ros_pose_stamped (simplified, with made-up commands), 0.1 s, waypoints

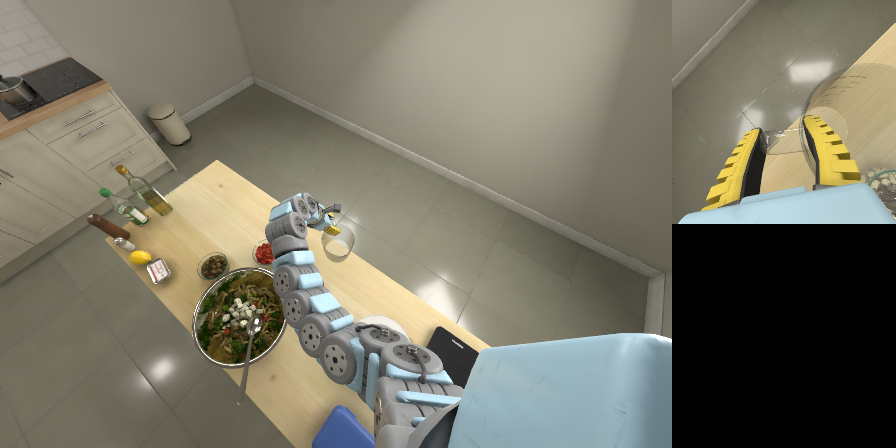R 385 -505 175, -36 -36 -86, -63 77 -5, 48. Base. Camera 240 -64 968, 15 -49 -86, -96 -29 0
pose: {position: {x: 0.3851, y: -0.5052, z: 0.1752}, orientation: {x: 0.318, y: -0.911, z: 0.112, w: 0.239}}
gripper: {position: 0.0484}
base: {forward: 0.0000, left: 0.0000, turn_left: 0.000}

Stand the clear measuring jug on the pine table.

pose: {position: {x: 0.4334, y: -0.5113, z: 0.1695}, orientation: {x: 0.397, y: -0.881, z: 0.115, w: 0.229}}
gripper: {position: 0.0395}
base: {forward: 0.0002, left: 0.0005, turn_left: 0.000}
